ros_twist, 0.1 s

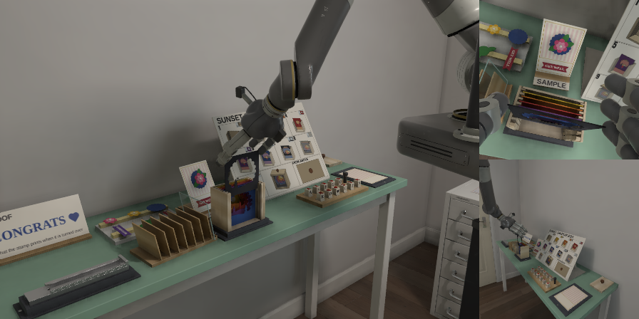R 396 459 227, 67 18 -72, 42 -89 17, 104, tips 0 -69 176, 30 58 178, 0 58 178, -30 65 178. Camera -643 906 538, 88 -38 -29, -39 -92 -1

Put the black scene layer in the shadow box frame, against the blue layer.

twist: {linear: {x: -0.001, y: 0.001, z: -0.116}, angular: {x: 0.00, y: 0.00, z: 0.00}}
gripper: {position: 0.089}
thumb: {thumb_x: 0.000, thumb_y: 0.000, thumb_z: 0.000}
index: {index_x: 0.000, index_y: 0.000, index_z: 0.000}
middle: {middle_x: 0.000, middle_y: 0.000, middle_z: 0.000}
ring: {ring_x: 0.000, ring_y: 0.000, ring_z: 0.000}
